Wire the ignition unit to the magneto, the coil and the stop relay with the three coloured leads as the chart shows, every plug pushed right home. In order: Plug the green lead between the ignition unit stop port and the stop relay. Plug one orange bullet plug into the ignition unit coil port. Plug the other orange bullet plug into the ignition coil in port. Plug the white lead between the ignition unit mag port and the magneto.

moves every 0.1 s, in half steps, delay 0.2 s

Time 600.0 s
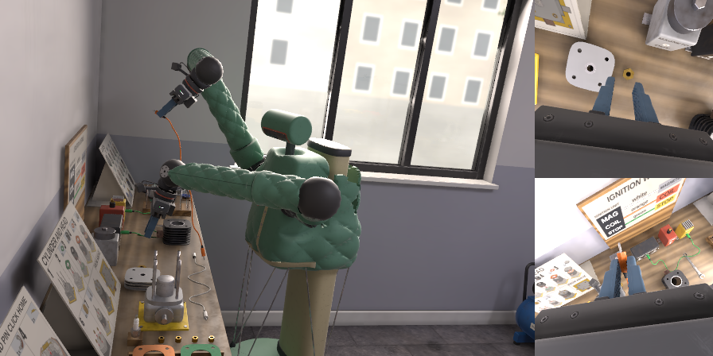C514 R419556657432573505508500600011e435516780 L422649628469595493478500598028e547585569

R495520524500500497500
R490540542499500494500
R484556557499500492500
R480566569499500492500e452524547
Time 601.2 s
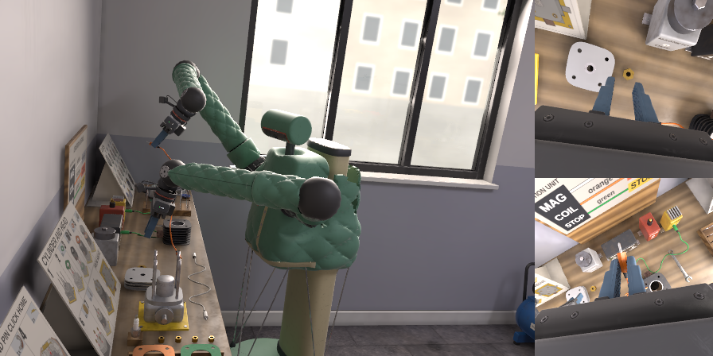C514 R409590691443582504507501600011e416527810 L422649628469595493478500598028e548585569

R478570580500502490500e461550566
R478570580500500490500e463554567
R479568578500500490500e466554569
R478570580499500492500e470556570
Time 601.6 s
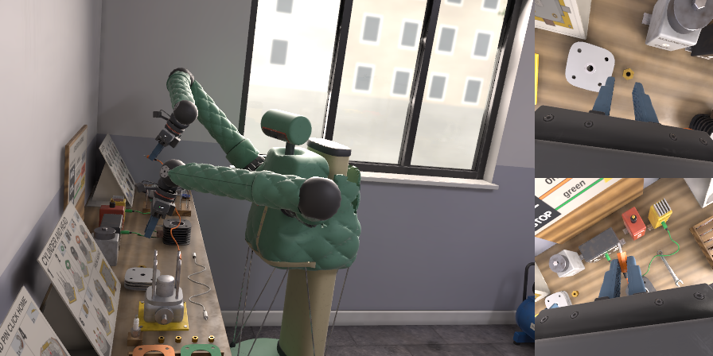C514 R404606707449586504508500600011e408536826 L422649628469595493478500598028e548585569

R478572580499500492500e472560571
R481570579500500490500e476564572
R481568579500500490500e481566572
R478570580500500490500e484568574
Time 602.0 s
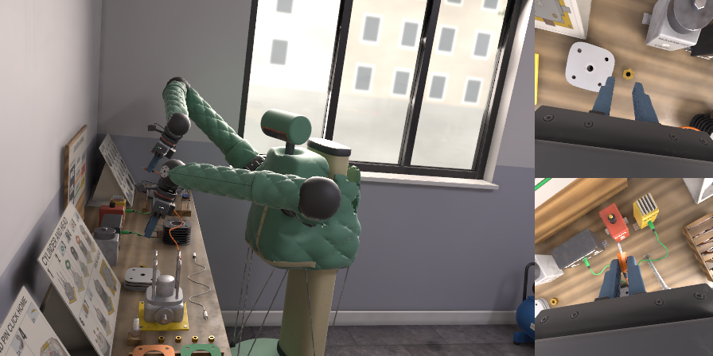C514 R399621724455589503508501600011e403547843 L422649628469595493478500598028e548585569

R477570581500500490500e489570575
R478572580500500490500e491572575
R479570575499500492500e498570569
R484562564499500494500
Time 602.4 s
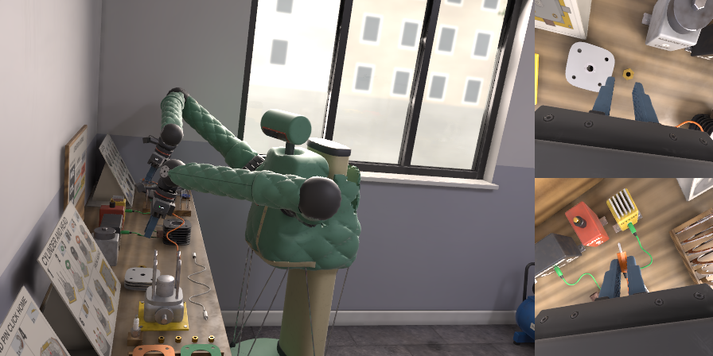C514 R394637740461592502507500600011e401560860 L422649628469595493478500598028e548586569

R489554551499500494500
R493536534
R495520521
R500508510501500498500
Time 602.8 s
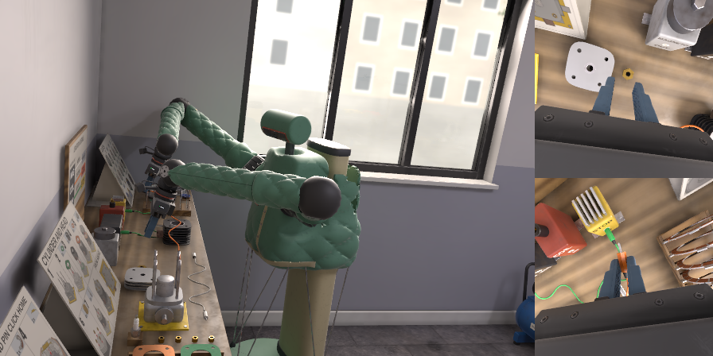C514 R390650752466594502507501600011e401574874 L422649628469595493478500598028e548586569

R502500504
hold
hold
hold
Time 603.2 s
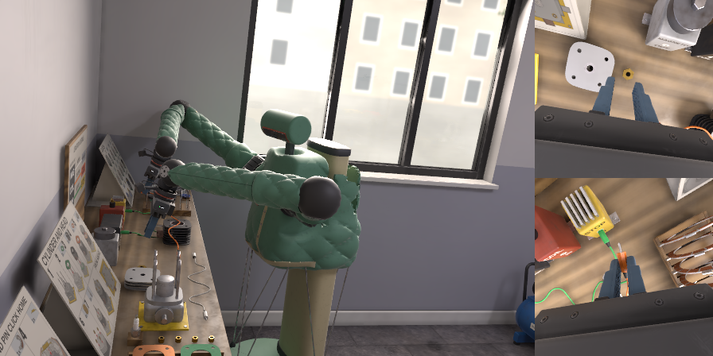C514 R390652754467594502507500600011e401577877 L422649628469595493478500598028e548586569

hold
R500498500
R501498498
hold
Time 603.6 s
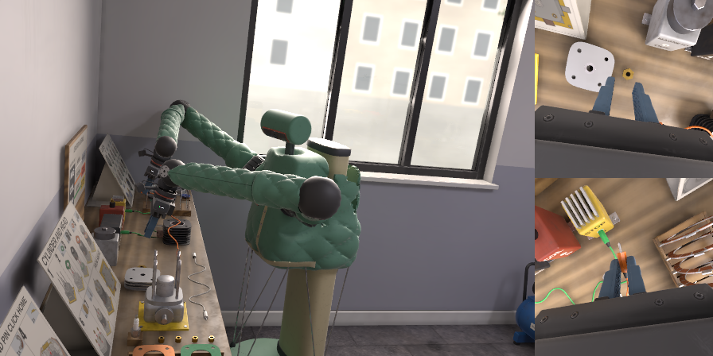C514 R390651754467594502507500600011e401576877 L422649628469595493478500598028e548586569

hold
hold
L504498508500488500500
L508500513500476500500
L511502522500468500500
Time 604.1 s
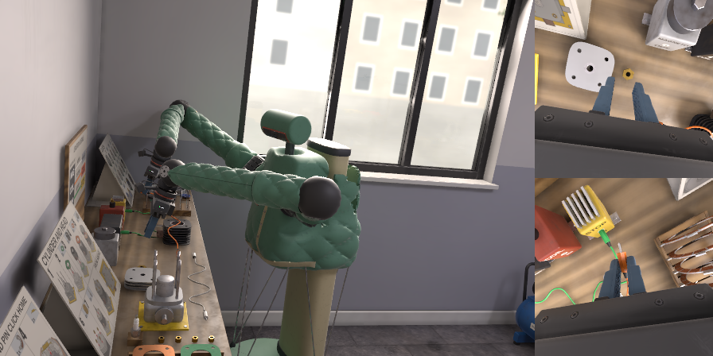C514 R389652754467594502507500600011e401576876 L422649628469595493478500598028e548586569

L514504529500464500500e468476511
L517506534499460502500e464472513
L519506533499460502500e460476516
L517506534500462500500e458476514
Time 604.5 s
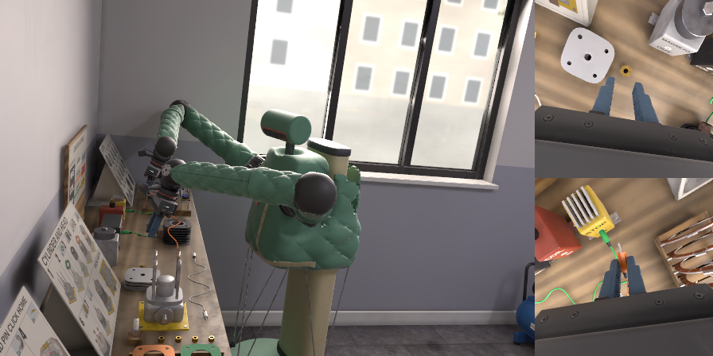C514 R389652754467594502507500600011e401576876 L424650632472595487458500591028e544582570

L517508534500462500500e454478517
L517508534500460500500e453476518
L519508533500460500500e455476519
L519506533500460500500
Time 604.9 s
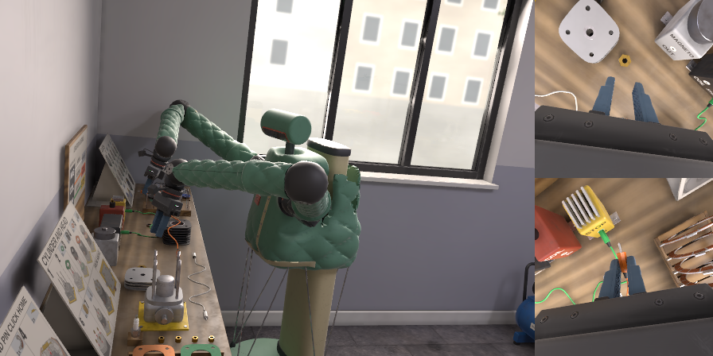C514 R389651754467594502507500600011e401576876 L427652639476595479433500575028e537577573

L519506535500460500500
L519506535500462500500
L520508534498462499500
L519508533498460499500e448478525
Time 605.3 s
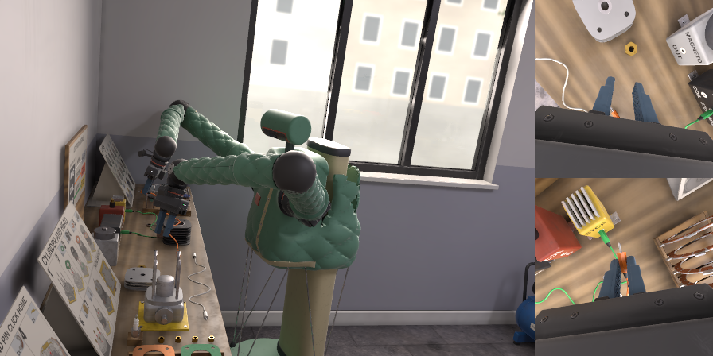C514 R389652754467594502507500600011e401576876 L430654646483595472415500552028e529572577

L517508534499460502500e449478527
L517506534499460502500e454482524
L519506533500462500500e454486524
L519506533500462500500e457488523
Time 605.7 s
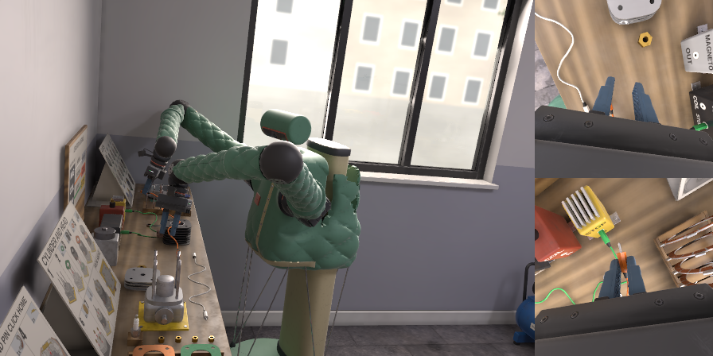C514 R389652754467594502507500600011e401576876 L434656653492594468403500525028e520566582

L519508533500460500500e457488523
L519510533500460500500e457492523
L520510531500460500500e458494522
L518518527500462500500e460500518
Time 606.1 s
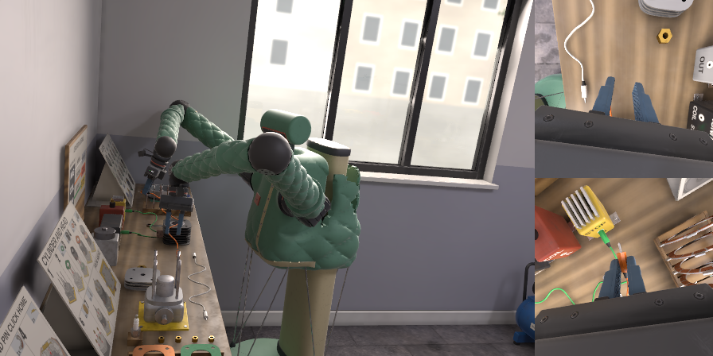C514 R389652754467594502507500600011e401576876 L437658660501594466400500497028e512563587

L514524522500462500500e461506517
L510530514500460500500e462512512
L505528506500462500500e468514507
L503522502500468500500e475512504
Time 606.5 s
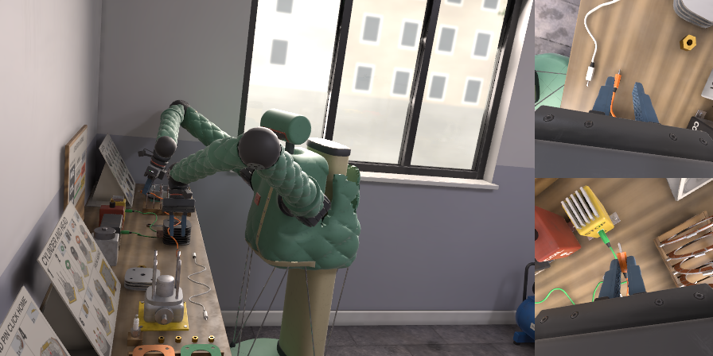C514 R389652754467594502507501600011e401576877 L440662666511594468405500468028e505561591

L504514501500476500500e483512503
R503496500 L503504500e490508500
hold
hold
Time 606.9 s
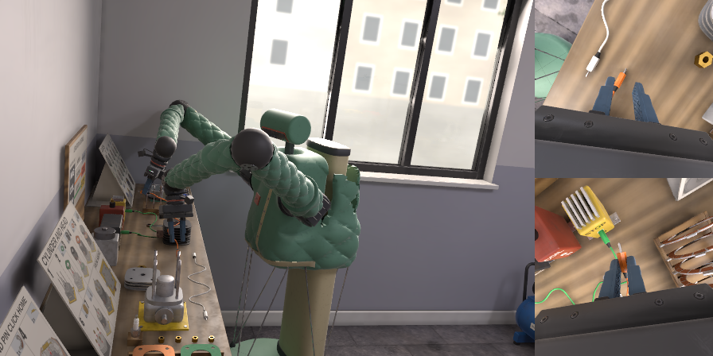C514 R389652754467594502507500600011e401576876 L441667667519594471416500446028e501563593

hold
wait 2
L502498497
hold
L504498498
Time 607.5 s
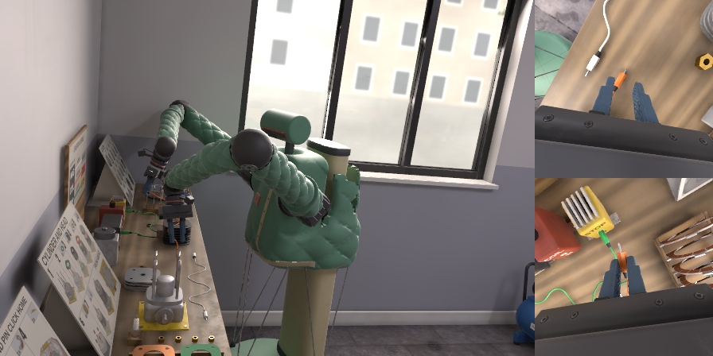C514 R389652754467594502507501600011e401576877 L441668667519594471416500446028e501563593

hold
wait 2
L503504500506506502500
L504512501511516505500
L506524502514524508500
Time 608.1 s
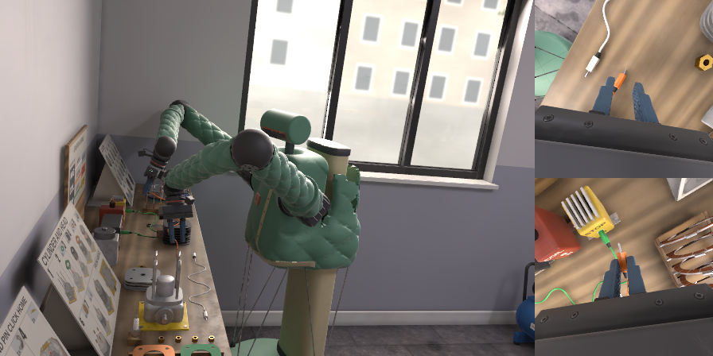C514 R389652754467594502507501600011e401576877 L441668667519594471416500446028e501563592

L508536503516528509500
L506540502519528508500
L504536501518528505500e520546468
L504524501517524504500e520536475
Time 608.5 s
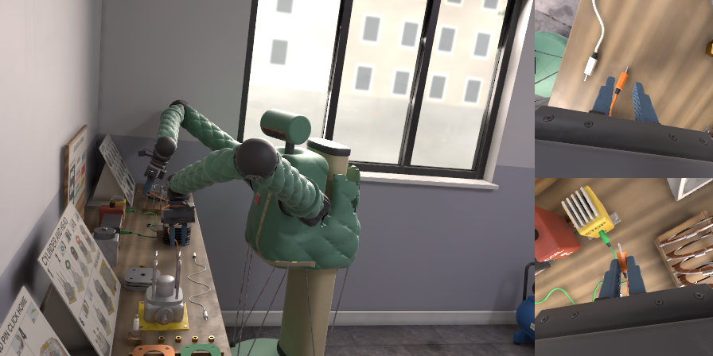C514 R389651754467594502507501600011e401576876 L441673667510597478409500459028e505569587

L502512501512518504500
L502504501
hold
hold
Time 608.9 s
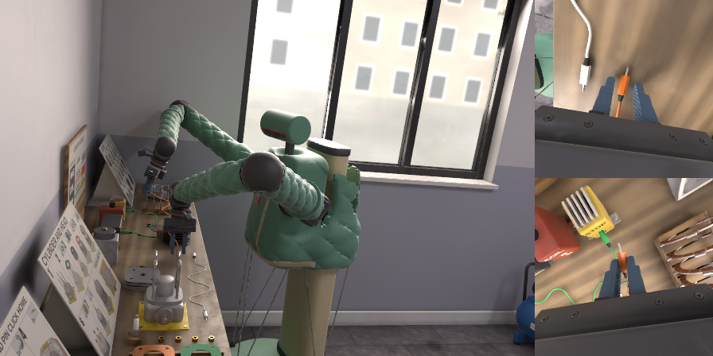C514 R389651754467594502507501600011e401576877 L442679667504599488403501476028e510576581

L503498500502500501472
hold
hold
hold
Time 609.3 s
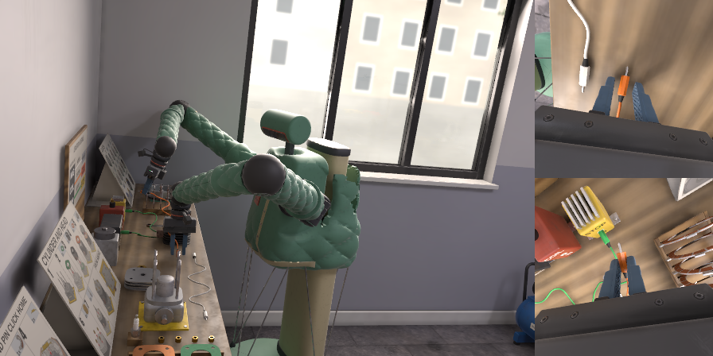C514 R389652754467594502507501600011e401576877 L442679667503599489403501477018e511577580

L502494501
R503498495 L502482501498502499500
R504500491500498500500 L500466500497508500500
R505504482500494500500 L494450501496518499500
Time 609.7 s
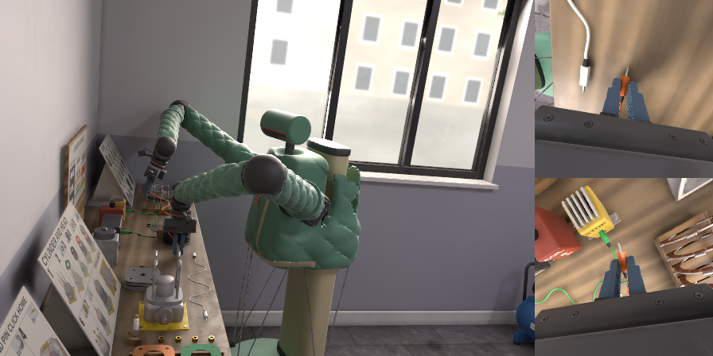C514 R389652754467594502507501600011e401576877 L442679668503599489403501477012e511577580

R506508475499492502500 L488444504493528500500e494472515
R506508470499494502500e482490463 L475452507493534500500e481472521
R506510470500494500500 L467464509493538500500
R506508470500494500500 L465480507492536501500
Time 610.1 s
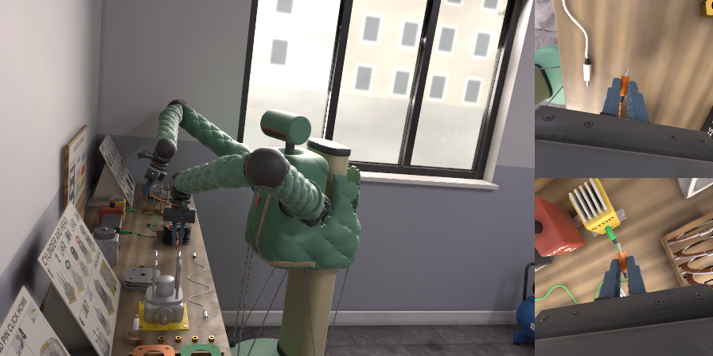C514 R390653750466594501503501600011e399576873 L439669668501599485400500493012e512573582

R506510470500492500500 L464490509492536501500
R508508469500492500500 L463494508492538501500
R508508469500492500500 L464496509490538503500e465496519
R509508470500494500500 L466496510492536504500e468496517
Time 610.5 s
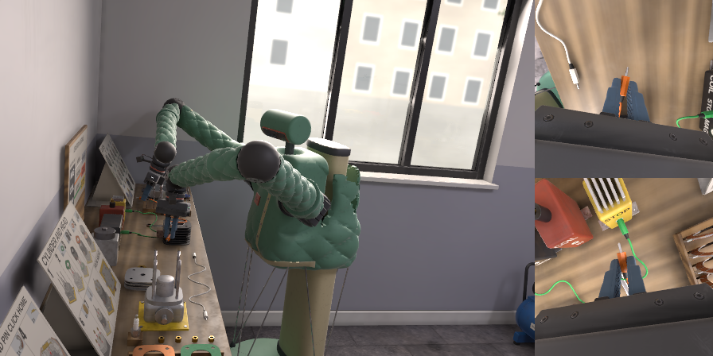C514 R391656743467594499499500600011e396574866 L431665670497598479402501520012e506569586

R508508471499494502500 L466496510492536504500e471502514
R508508469499492502500 L464496509492536504500e473506510
R506510470500492500500 L463496508494536505500e478504511
R506510470500494500500 L464494509494536505500e480506508
